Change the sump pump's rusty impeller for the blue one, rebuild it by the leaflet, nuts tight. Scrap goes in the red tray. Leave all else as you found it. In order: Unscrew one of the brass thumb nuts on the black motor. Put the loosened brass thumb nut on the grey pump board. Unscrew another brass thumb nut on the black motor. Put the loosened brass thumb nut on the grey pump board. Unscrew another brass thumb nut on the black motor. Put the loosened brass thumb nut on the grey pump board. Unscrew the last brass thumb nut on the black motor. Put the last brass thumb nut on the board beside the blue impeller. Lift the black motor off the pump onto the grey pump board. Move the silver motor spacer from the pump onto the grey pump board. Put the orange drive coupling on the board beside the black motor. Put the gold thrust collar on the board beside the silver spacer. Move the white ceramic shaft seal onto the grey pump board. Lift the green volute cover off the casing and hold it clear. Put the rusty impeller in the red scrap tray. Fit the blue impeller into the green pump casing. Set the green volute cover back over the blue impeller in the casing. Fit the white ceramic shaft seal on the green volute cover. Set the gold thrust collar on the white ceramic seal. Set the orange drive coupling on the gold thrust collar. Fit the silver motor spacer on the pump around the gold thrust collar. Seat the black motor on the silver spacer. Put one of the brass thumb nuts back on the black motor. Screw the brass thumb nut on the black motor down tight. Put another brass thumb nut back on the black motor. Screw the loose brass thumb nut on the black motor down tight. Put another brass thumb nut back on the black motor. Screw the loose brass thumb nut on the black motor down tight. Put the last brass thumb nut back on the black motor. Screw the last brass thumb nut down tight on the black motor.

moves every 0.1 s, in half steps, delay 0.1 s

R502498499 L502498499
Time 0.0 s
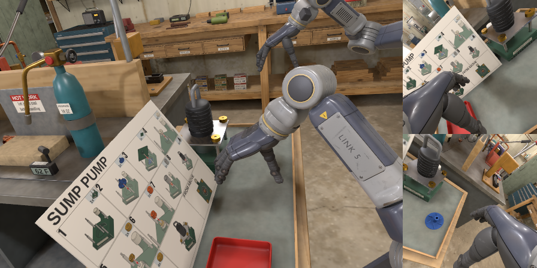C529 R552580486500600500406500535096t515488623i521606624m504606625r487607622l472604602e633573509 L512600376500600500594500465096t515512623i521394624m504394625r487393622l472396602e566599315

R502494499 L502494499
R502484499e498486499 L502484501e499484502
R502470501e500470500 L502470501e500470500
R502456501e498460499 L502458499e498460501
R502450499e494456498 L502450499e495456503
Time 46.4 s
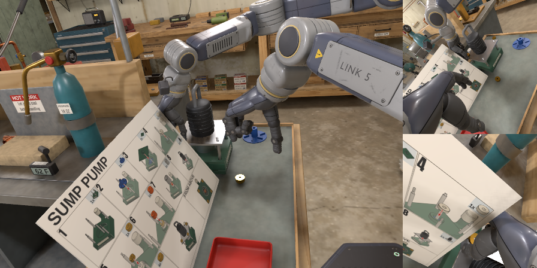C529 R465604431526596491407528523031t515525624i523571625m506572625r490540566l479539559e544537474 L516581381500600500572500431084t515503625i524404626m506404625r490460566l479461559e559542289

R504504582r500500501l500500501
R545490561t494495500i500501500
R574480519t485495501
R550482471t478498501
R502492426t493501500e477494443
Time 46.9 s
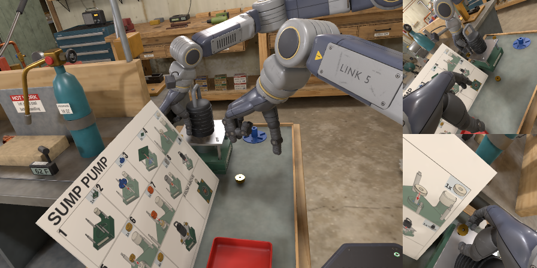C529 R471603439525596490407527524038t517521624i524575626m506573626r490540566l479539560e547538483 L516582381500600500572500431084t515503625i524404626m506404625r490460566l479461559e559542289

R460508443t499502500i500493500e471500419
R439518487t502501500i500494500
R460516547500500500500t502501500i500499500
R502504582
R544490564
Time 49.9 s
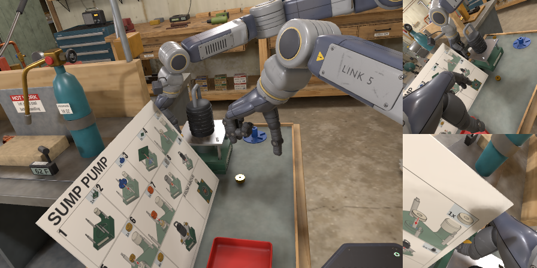C529 R463605437526596489407528522037t530518625i524570625m506571625r490540566l479539560e544539473 L516582379500600500572500431084t515503625i524404626m506404625r490460566l479461559e560542288

R560480486
R520488429t495504499
R477502429t499501500
R446514470i500493498m501499500
R449518525t501499500i500498499
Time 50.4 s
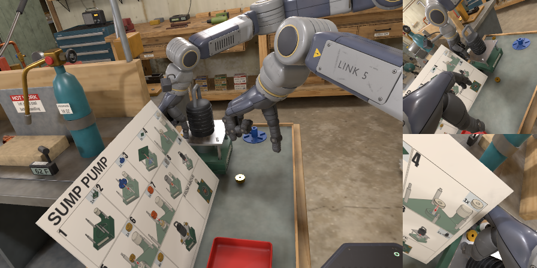C529 R466603431526596490407528523034t514523624i524572626m506572625r490540566l479539560e545537476 L516582381500600500572500431084t515503625i524404626m506404625r490460566l479461559e559542289

R485508575
R529496575i500501501e522496571
R564484539t493503500
R563478491
R525486432t493504500
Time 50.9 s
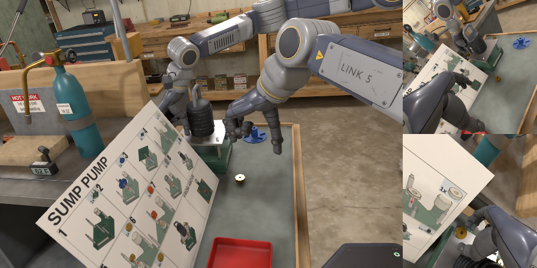C529 R471602439525596490407527524036t518521625i524574626m507571625r490540566l479539560e547537483 L516581381500600500572500431084t515503625i524404626m506404625r490460566l479461559e559542289

R481500428t497501500i500497499
R450514465i500493499
R448518521
R482510572e503502513
R524498575
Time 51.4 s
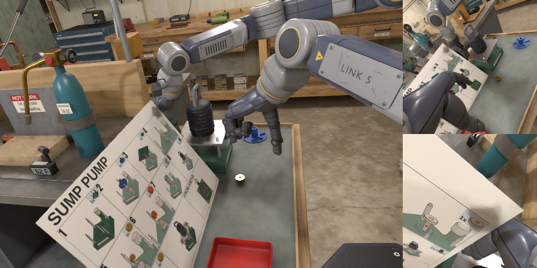C529 R462605434527596490407528523036t518519625i524571625m507571625r490540566l479539560e543539470 L516582380500600500572500431084t515503625i524404626m506404625r490460566l479461559e560542289

R560484544t493504499i500501500
R563478497t486508499
R529486435t494505499
R484498425t498501500i500498500
R451512459i500493499
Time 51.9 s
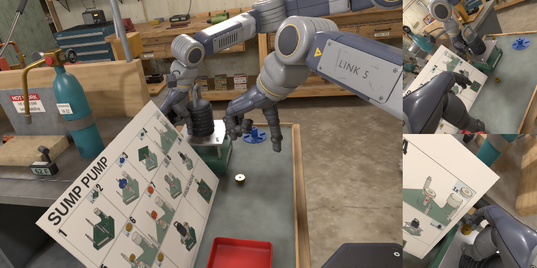C529 R470602435525596490407527524037t514523624i524575626m506574626r490540566l479539560e547537481 L516581382500600500572500430084t515503625i524404626m506404625r490460566l479461559e559542289

R446518514t501499500
R477510568e502502507
R519500578e516496561
R559486550t493502500i500501500
R570480503t486502500
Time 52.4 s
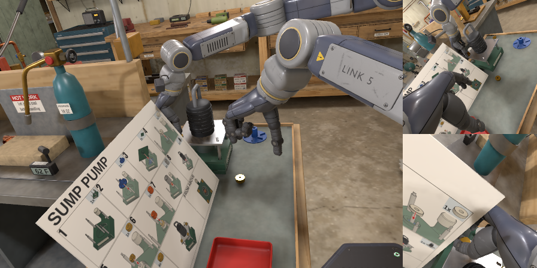C529 R465604438526596489407528522036t532520624i524571625m507571625r490540566l479539560e544538476 L516582380500600500572500431084t515503625i524404626m506404625r490460566l479461559e560542288

R536486448t487504499
R500494421t496501500i500498500
R495498436t499500500i500492500
hold
R508498494i500499500m500494499
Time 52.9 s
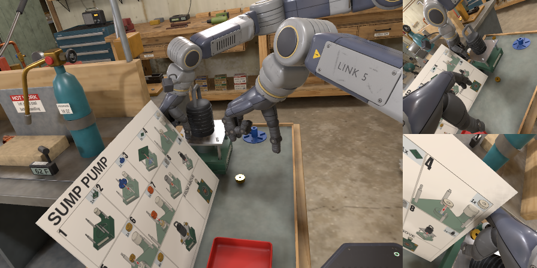C529 R470602429526596490407528523034t515522624i523571626m507572625r490540566l479539560e544538476 L516582380500600500572500431084t515503625i524404626m506404625r490460566l479461559e559542289

Rm500499500
Ri500501500
hold
R501498504
Rm499501500
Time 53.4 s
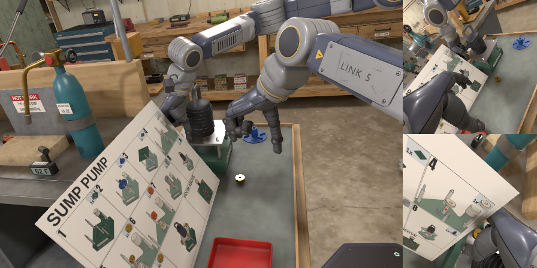C529 R470602429526596490407528523033t515523624i523571626m507571625r490540566l479539560e544538476 L516582381500600500572500431084t515503625i524404626m506404625r490460566l479461559e560542289

R503498505
hold
hold
R467510522
R435520540m500501500
R460516561e496504484
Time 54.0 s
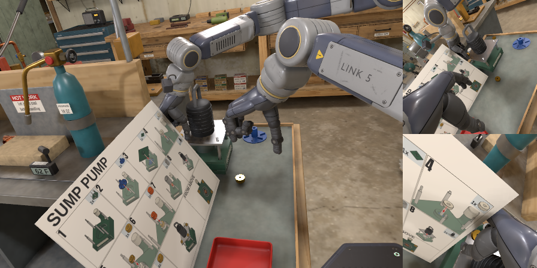C529 R467603431526596490407528523034t515522624i523571626m506571625r490540566l479539560e544538474 L516582381500600500572500431084t515503625i524404626m506404625r490460566l479461559e560542289

R505506578e514498547
R531496567m500499500
R541492539t485507500
R532500518t481509500
Rt493504500
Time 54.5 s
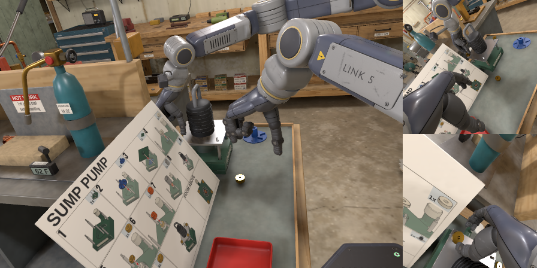C529 R467603443526596490407528524034t517521624i523571626m506571625r490540566l479539560e547538483 L516582381500600500572500431084t515503625i524404626m506404625r490460566l479461559e559542289

Rt499500500
hold
hold
Rt501499500
R504498501
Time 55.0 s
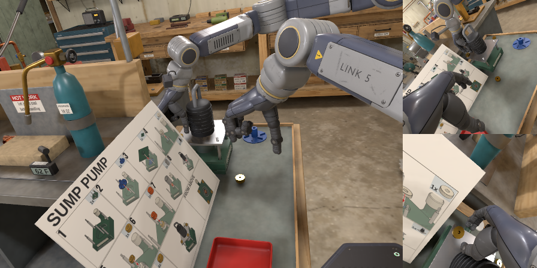C529 R468603442526596490407528523033t514523624i523571626m506571625r490540566l479539560e547538482 L516582381500600500572500431084t515503625i524404626m506404625r490460566l479461559e560542289

R504498499
hold
hold
R504498487510504507500
R507500475519510514500
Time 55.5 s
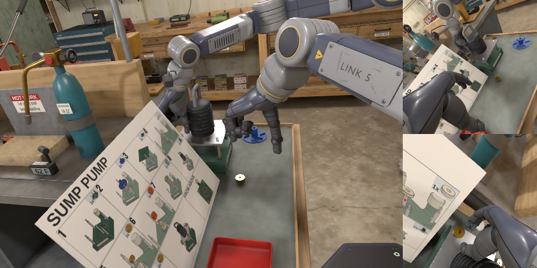C529 R468603442525596491407527524034t515522624i523571626m506571625r490540566l479539560e547538482 L516582381500600500572500431084t515503625i524404626m506404625r490460566l479461559e560542289

R506500471520510516500
R505500474520510516500t500505500i500495500m500496500
R505500483513506512500i500494500m500495500
Rt500505500i500494500m500495500
R502498501t500505500i500494500m500495500
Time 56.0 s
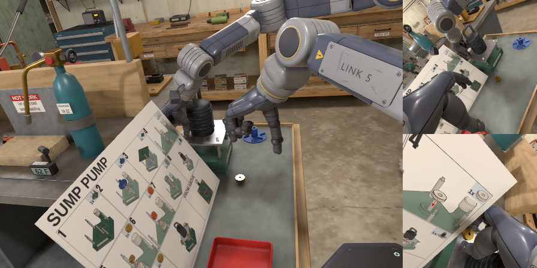C529 R468604436513599505407510534026t515526624i524567626m506567625r490540566l479539560e545536477 L516582381500600500572500431084t515503625i524404626m506404625r490460566l479461559e560542289

Rt500504500i500499500m500500499
Rt500500499i500498500m500499500
Rt501507498i499494498m500495498r500500499l500500499
Rt501514496i499489497m500491497r500500497l500500497
R504498501500498500500t502519494i498487496m500489496l501500497
R504496501500484500500r500500497
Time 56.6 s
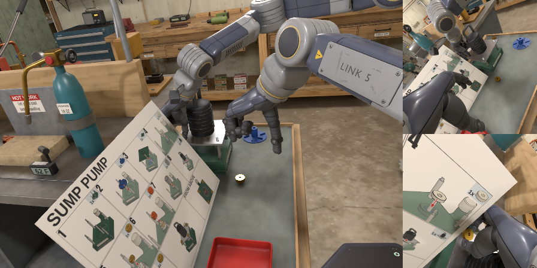C529 R468604436513599505406510534019t515530624i524564626m506565625r490540564l479539558e545536477 L516582381500600500572500431084t515503625i524404626m506404625r490460566l479461559e560542289

R504492499500472500500r500500497l501501497e504494516
R504492499500480500500
R502492499t499518494r500500497l500500498
R502490499r500500497l500500498
R502488499
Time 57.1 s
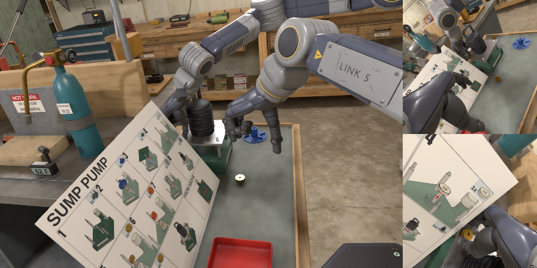C529 R468603436512599507403511521019t516530624i524564626m506564625r491540560l479540554e546535480 L516582381500600500572500431084t515503625i524404626m506404625r490460566l479461559e560542289

R504490501r499501498l500501498
R502490501
R502484501
R501476502r500501499l500501499
R493468510
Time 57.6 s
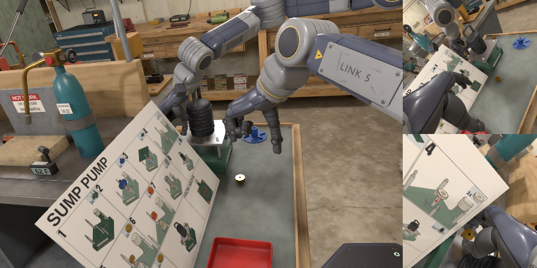C529 R468599436512599507403511521019t515530624i524564626m507564625r490541557l479541552e546533481 L516582381500600500572500431084t515503625i524404626m506404625r490460566l479461559e560542289

R481468524
R473488551r500501499
R474508576e507506519 L498496508
R497510593e522504546 L485486537500508500500
R520498597e535502566 L470474568500514500500
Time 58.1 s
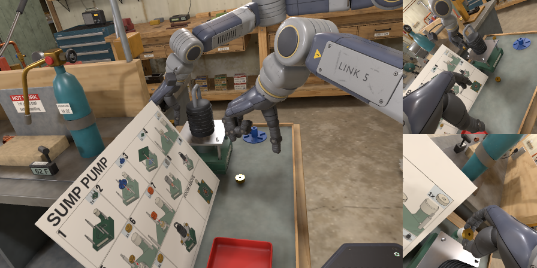C529 R462597448513599507403511521019t515530624i524564626m507564625r490542556l478542551e547533483 L515581382500600500572500430084t515503625i524404626m506404625r490460566l479461559e559542289

R548496586498502501500e545494577 L463470585500516500500
R571496564e553496577 L465470588500518500500
R589496531e554496567 L466468584499518502500
R600496506e551492556 L463468581501516502500
R607498495502502499500e547492547 L463470581502516501500
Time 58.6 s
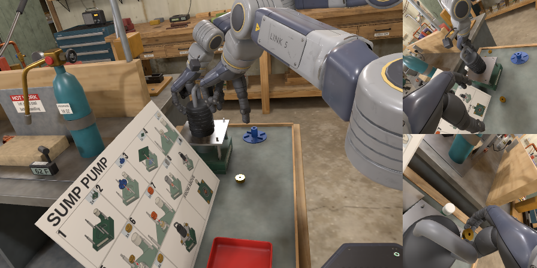C529 R480596465512599506403510522019t514530624i524564626m507564625r490542556l478542551e560531504 L505573405500600499559499419084t515503625i524404626m506404625r490460566l479461559e541536307

R605498495e548492543 L463468581502516501500
R604502494e546496536 L462470583499516502500
R603508490e543504531 L462474583499516502500
R597524480t503518494m499490496r500501499e533514522 L461480585502516501500
R587542471499502498500e518526509 L461486585502516501500
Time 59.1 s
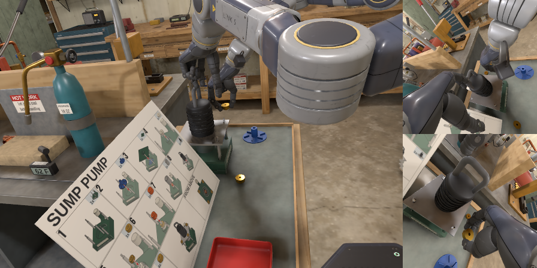C529 R508598463511599507403510523019t514530624i524564626m507564625r490542556l478542551e574530516 L494566428500600499546499411084t515503625i524404626m506404625r490460566l479461559e530530330

R567562461e499540496 L460492584501516502500
R548576455e483552481 L464500577501516502500
R536582454e476554475 L477502545
R528582458e477556471 L492500512
R519574470e488552476 L502498494502500501500
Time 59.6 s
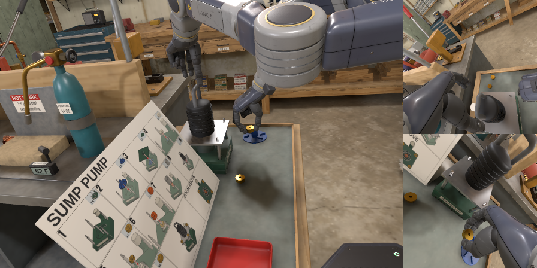C529 R523617453513599506403511523018t515530624i524564626m506564625r490543556l478542551e574541514 L485565447500600500534500406084t515503625i524404626m506404625r490460566l479461559e528529354

R511562482e495540482
R506544493e497526487
R502526499e498516491
R502514501e499508496
R502508499t501513496i499491497m500493497
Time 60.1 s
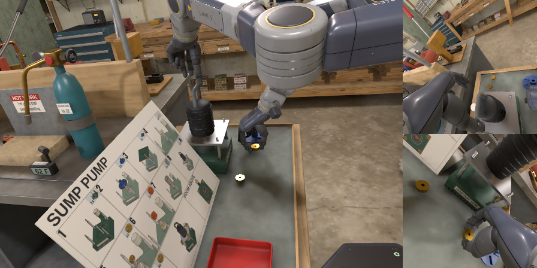C529 R525631450513599506403511523018t515530624i524564626m506564625r490543556l478542551e573551510 L485565447500600500534500406084t515503625i524404626m506404625r490460566l479461559e528529354

R501504498t500505499i500497499m500498499
R501502498t500499500i500501500m500501500
Rt500498500i500503500m500502500
Rt500498500i500504500m500503500
Rt500497500i500505500m500504500
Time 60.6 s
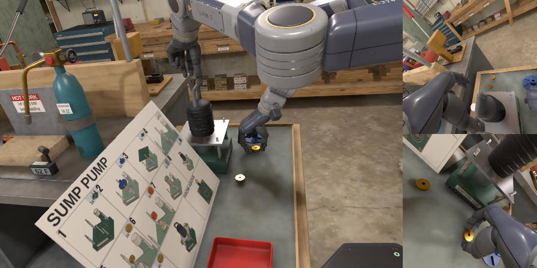C529 R525632450513599506403511523023t515527624i524565625m506566625r490543556l478542551e573552509 L485565447500600501534500406084t515503625i524404626m506404625r490460566l479461559e528529354

Rt500495500i500508500m500505500r500498504l500499501
Rr500499503l501498505
Rt500498500i500507500r500498506l500499504
Rl500499503
Rl500500502
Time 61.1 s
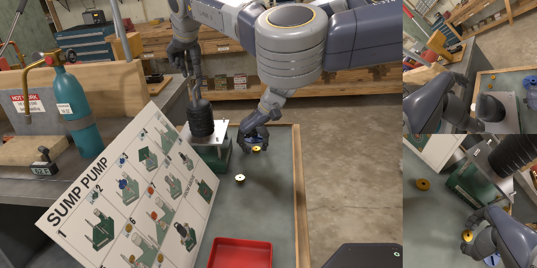C529 R525632450513599506403511523034t515523624i524572625m506571625r490540562l478540555e573552510 L485565447500600500534500406084t515503625i524404626m506404625r490460566l479461559e528529354

Rr500500502
Ri500502501r500500502l500500502
Rr500500502 L501498498
Ri500501501r500500502l500500502
Rr500500502
Rl501500501 L503498497
Ri500501500l501499501
hold
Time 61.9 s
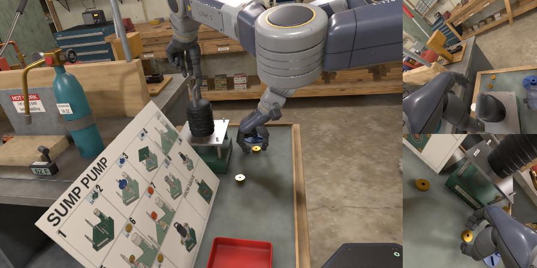C529 R525632450512599506403511523034t515523624i524572626m506571625r490540566l479540559e573552510 L485565447500600501534500406084t515503625i524404626m506404625r490460566l479461559e528529354

L501518498
L502554499
Ri500500501 L503580497
L503584497e504540495
L503572497
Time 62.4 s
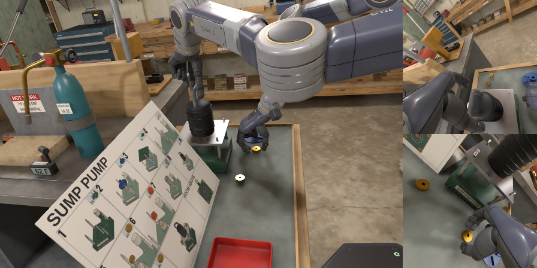C529 R525631450512599506403511523034t515523624i523572626m506571625r490540566l479539560e573552510 L485577446500600500534500406084t515503625i524404626m506404625r490460566l479461559e528537353

L503556497
L502538499t500495500i500504500m501505501
Ri500500499 L502518499
Li500504500m500505500
Lt499496500i500504500m500504500
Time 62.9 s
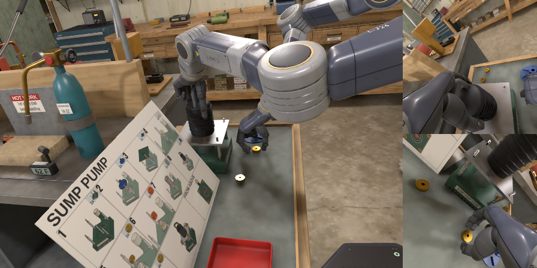C529 R525632450512599506403511523034t515523624i524572626m506571625r490540566l479539560e573552510 L485589446500600500534500406076t516499625i524408626m507408626r490460566l479461559e529542353

Lt499496500m500505500
Lt500496500i500504500m500505500
Lt500496500i500504500m500505500
Lt500501500m500500499
Ri501499500 Lt501482499i499507500m500509498r500500499l500500499
Lt502462494i498517499m499518496r500500497l500500498
Lt504448486i498525497m499525494l501500497
Lr500500497
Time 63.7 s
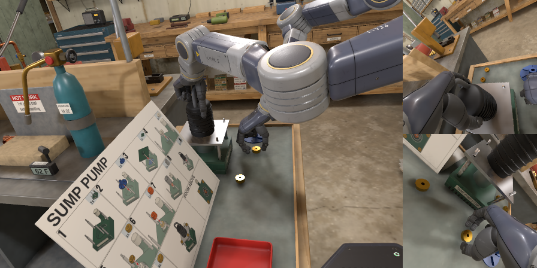C529 R525632450512599506403511524034t515523624i524572625m506571625r490540566l479539560e573552510 L485589446500600500534500406065t515493624i524413626m506414625r490460565l479461558e529542353

Ri500498500 Lt505448484i498527496m500528493r500500497l501499497
Ri499498500 Lr500500497
L502496499r500500497l500500498
L502492499r500499497l500500498
L502488499
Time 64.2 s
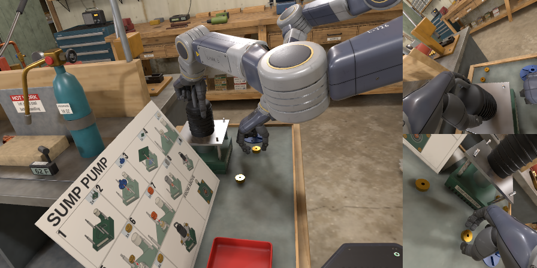C529 R525632450512599506403511524034t515523624i524572625m506571625r490540566l479539560e573552510 L485589446500600500534500406063t515492625i524413626m506414625r490460560l479460554e529542353

L502484499
L502478499r499499498l500499499
L502474499
L502468499
R504500499502502501500i500499501 L504464499r500498499l500499499
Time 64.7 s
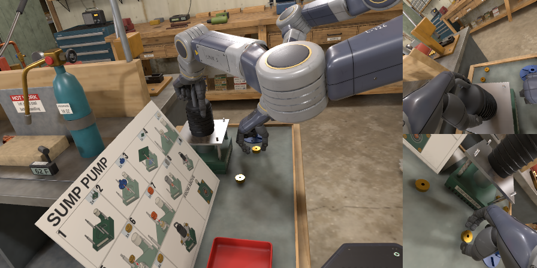C529 R524632450513599506403511523033t515523624i523571625m506571625r490540566l479539560e573552510 L485587446501600500534500406063t515492625i524413626m506414625r490459557l478459552e529541352

L504452499
R504500499 L504450499
L505448497
Ri500500499 L506440493e496468501
R502488499500496500500t500492500i500509499m500508500 L509420482e494456490
